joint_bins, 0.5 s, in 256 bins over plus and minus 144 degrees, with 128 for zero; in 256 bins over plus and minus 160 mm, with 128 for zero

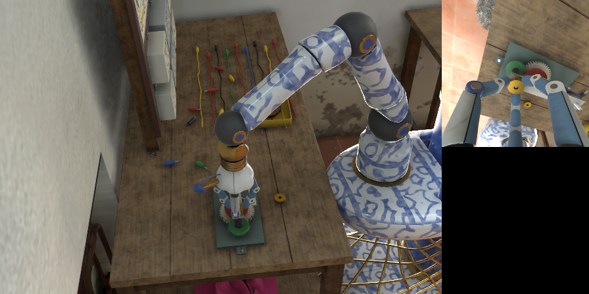R joints -18 21 0 97 0 61 121, 499 136 111, 1 0 -100, -23 -97 -1, 24, tips 0 -19 146, 18 11 146, -18 11 145. Torso joints 399. Base. Camera 605 931 1037, -8 -74 -67, -98 18 -8

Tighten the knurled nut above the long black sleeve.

125 128 124 128 130 128 150 50 128 120 131 139 134 133 118 135 133 128 128 128 128
